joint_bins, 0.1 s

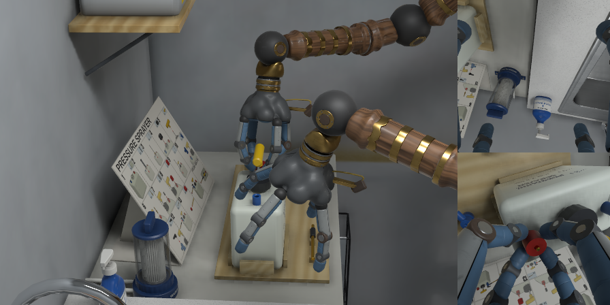R joints 2 46 -66 76 54 -82 4, 617 230 209, -7 32 -94, 55 80 23, 29, tips 0 -24 179, 25 0 179, 0 25 179, -24 1 179. L joints -49 -51 69 132 44 -81 -10, 402 543 268, 36 5 -93, -91 23 -35, 195, tips 0 110 179, 110 0 179, 0 -110 179, -110 0 179. Torso joints 637. Base. Camera -191 1672 1084, 47 -76 -45, -86 -52 -3

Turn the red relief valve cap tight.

122 135 128 115 140 125 92 46 128 128 128 128 128 128 128 128 128 128 128 128 128 128 128 128 128 128 128 255 128 128 128 128 128 128 128 128 128 128 128 128 128 128 128 128
